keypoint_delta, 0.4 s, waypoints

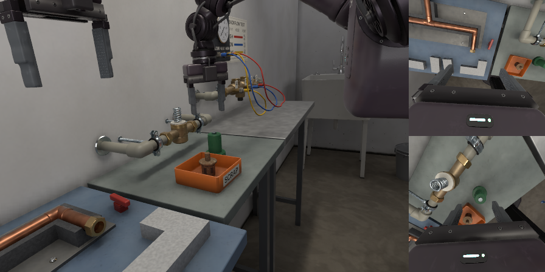R 0 132 711, 0 100 1, 94 -1 33, 70. L -186 7 379, 0 100 0, 43 0 90, 110. Base. Camera 278, -2 28 96, 100 7 0

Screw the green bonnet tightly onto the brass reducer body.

R513541496500500500500500500 L499500500 B500500500
